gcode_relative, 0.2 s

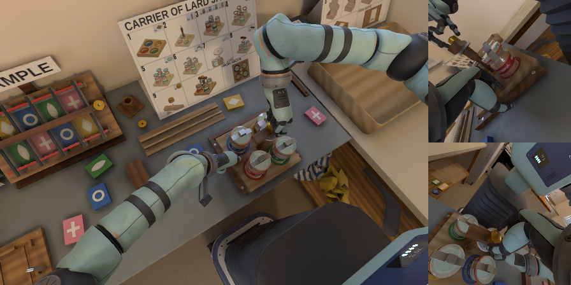R 394 -76 180, -1 1 -100, -96 28 1, 21, tips 13 16 104, 13 63 105, 5 37 62. L 391 35 32, 1 -23 -97, -2 97 -23, 22, tips 13 -15 104, 13 -64 105, 6 -36 62. Base. Camera 255 210 656, 33 -25 -91, -51 -86 6

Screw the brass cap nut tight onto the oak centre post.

T1 G91 G1 X-0.1 Y0.4 Z-0.4 A0.0 B0.0 C0.0 S21.5
T2 G91 G1 X-0.1 Y-0.3 Z0.1 A0.0 B0.0 C0.0 S20.5
